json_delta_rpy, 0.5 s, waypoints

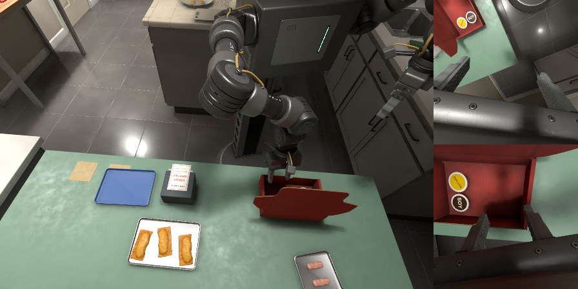R 495 -158 143, 24 0 -97, -1 -100 0, 57. L 454 129 424, 0 0 -100, -57 82 0, 110. Base. Camera 807 -470 866, -57 13 -81, 21 98 2

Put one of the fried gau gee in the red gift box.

{"right": {"position": {"x": 12.5, "y": -209.2, "z": -30.5}, "rotation": {"roll": -0.3, "pitch": -3.7, "yaw": 0.2}}, "left": {"position": {"x": 0.0, "y": 0.6, "z": -0.1}}, "base": {"forward": -0.1, "left": 0.0, "turn_left": 0.0}}
